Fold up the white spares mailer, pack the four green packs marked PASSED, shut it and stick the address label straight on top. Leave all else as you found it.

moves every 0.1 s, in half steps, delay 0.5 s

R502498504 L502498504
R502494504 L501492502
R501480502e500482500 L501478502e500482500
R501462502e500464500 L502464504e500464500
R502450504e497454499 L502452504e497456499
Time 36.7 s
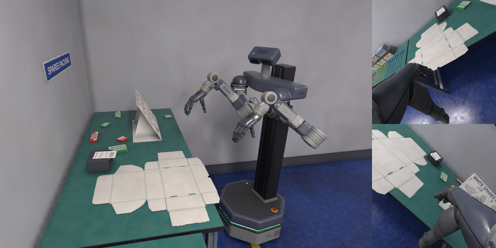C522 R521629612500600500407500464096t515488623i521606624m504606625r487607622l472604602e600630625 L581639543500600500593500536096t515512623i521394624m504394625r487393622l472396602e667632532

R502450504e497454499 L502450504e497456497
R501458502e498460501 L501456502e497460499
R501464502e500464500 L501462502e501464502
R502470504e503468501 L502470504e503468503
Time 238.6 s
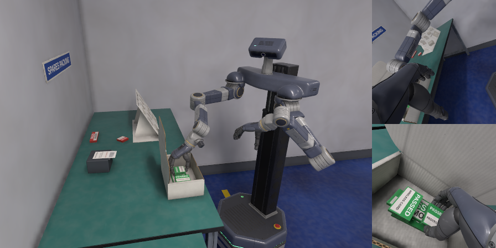C522 R498673516501600493402500478050t515513624i521578625m504578625r488578622l472575609e523609604 L581636523485598515569521431091t515506625i521400625m504400625r487399621l472401605e660643497

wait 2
Rt499513499i499493499m501496499r500498500
Rt500501500i500499500m500499500r500499500
Rt500499500i500501500m500501500r500501500l500502500
Rt500498500i500503500m500503500r500503500l500503500
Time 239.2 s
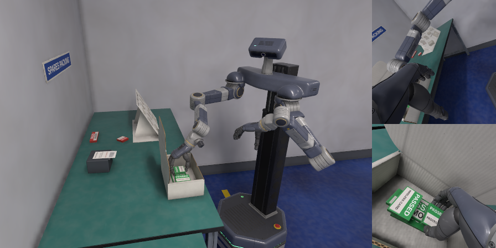C522 R498673517501600493402500478050t515513624i521578625m504578625r488578622l472575609e522609605 L581636523485598515569521431091t515506625i521400625m504400625r487399621l472401605e660643497

Rt500497500i500504500m500504500r500505500l500505500
Rt500494500i500507500m500507500r500508500l500510500
Rt500494500i500508500m500508500r500508500l501511500
Rt500496500r500506500
Rt500499500
Rl500503499
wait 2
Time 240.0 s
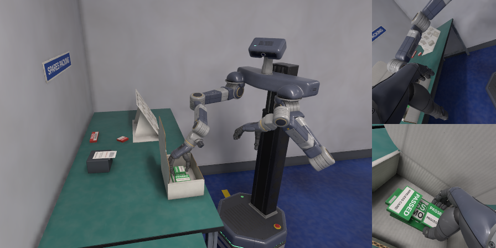C522 R498674517502600493402500478059t515508624i521583625m504583625r488583622l472580610e522609605 L581636523485598515569521431091t515506625i521400625m504400625r487399621l472401605e660643497

R503462503e498478496 Lt500506498i500494499m500494500r500494500l500494497
R508426503e496458500
R516398506e495446504
R524392513500496500500 Lm500498500
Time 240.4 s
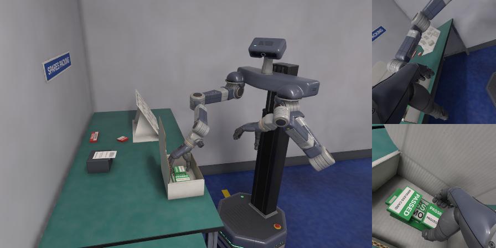C522 R498674517502600493402500478069t515505624i521589625m504589625r487589622l473590609e522609605 L581636523485598515569521431091t515506625i521400625m504400625r487399621l472401605e660643497

R527422545498482501500 L502498504
R526464578497466503500
R525482599495456504500e451488625
R529482614495448504500e461486647
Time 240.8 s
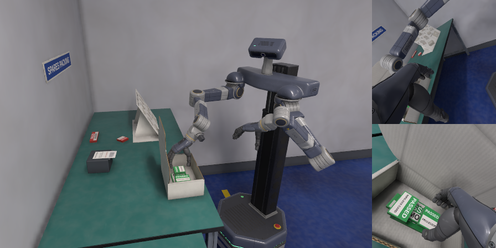C522 R499663517501600493402500478069t515505624i521589625m504589625r487589622l473591608e522604605 L581636523485598515569521431096t515511623i521394624m504395625r487394621l472397603e660643497

R535482627495442504500e475492669
R539480631494440507500e495500680
R539478631494438507500e519508682
R538480632495438504500e544512680
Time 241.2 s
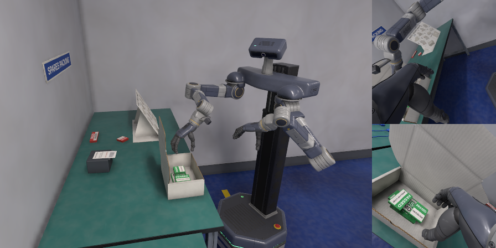C522 R504649528500600491408497462069t515505624i521589625m504589625r488589622l473591608e515596618 L581636523485598515569521431096t515512623i521395624m504394625r487394621l472396603e660643497

R536480629495440504500e565518675
R535480620495444504500
R532480615495446504500
R531480618494444505500e596600606
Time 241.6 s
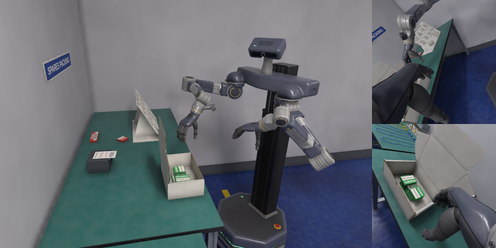C522 R511645555499599487432490427069t515505624i521589625m504589625r488589622l473591608e510594653 L581635523485598515569521431096t515512623i521395624m504394625r487394621l472396603e660643497

R534480625494440505500e599616578
R536478629494438505500e593588555
R534478623494440505500e578556537
R523486580495460502500e546530519
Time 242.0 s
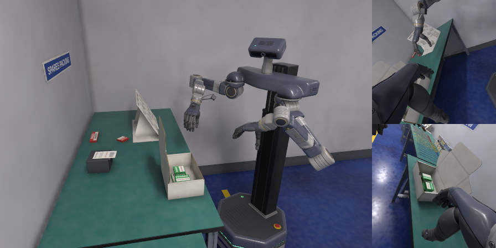C522 R519641582501599485470486406069t515505624i521589625m504589625r488589622l473591608e523598690 L581635523485598515569521431096t515512623i521395624m504394625r487394621l472396603e660643497

R509494529
hold
hold
hold
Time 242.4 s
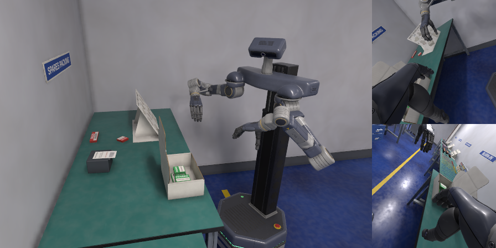C522 R526636609503598481513480403069t515505624i521589625m504589625r488589622l473591608e544617709 L581635523485598515569521431096t515512623i521395624m504394625r487394621l472396603e660643497

hold
R503498501
L504498500
R502500499
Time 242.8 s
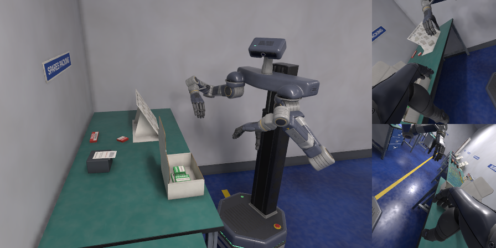C522 R528635616505598480525479405069t515505624i521589625m504589625r488589622l473591608e550621711 L581635523485598515569521431096t515512623i521395624m504394625r487394621l472396603e660643497

hold
hold
hold
hold
